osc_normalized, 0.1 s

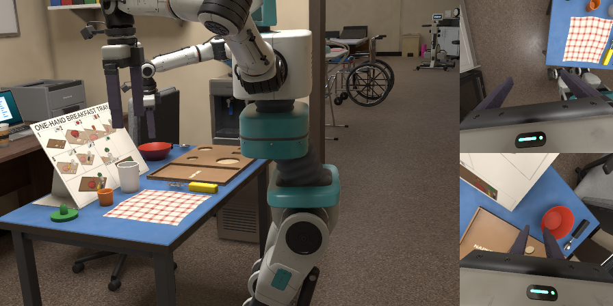R 555 -390 895, 5 -21 -98, 28 -93 22, 37. L 348 366 1109, 0 0 -100, 0 -100 0, 128. Base. Camera -89 1482 1331, 17 -95 -26, -98 -17 -4

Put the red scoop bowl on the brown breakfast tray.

[0.005, -0.029, -0.038, 0.000, 0.000, 0.000, 0.42, 0.000, 0.000, 0.000, 0.000, 0.000, 0.000, -1.00, 0.000, 0.000, 0.000]
